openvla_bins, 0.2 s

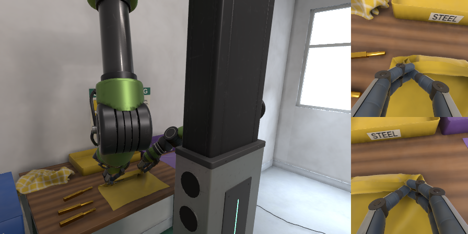R -152 250 1011, -42 69 59, 74 -11 66, 0, tips 0 -8 146, 12 3 147, -12 1 147. L -277 271 900, -41 69 59, 75 -11 65, 0, tips 0 4 145, 12 1 145, -12 -2 147. Base. Camera 1344, 4 -98 -21

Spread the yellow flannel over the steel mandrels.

130 134 128 132 127 132 0 128 128 128 128 128 128 128 128 128 130 134 126 132 126 131 0 128 128 128 128 128 128 128 128 128 128 128 128
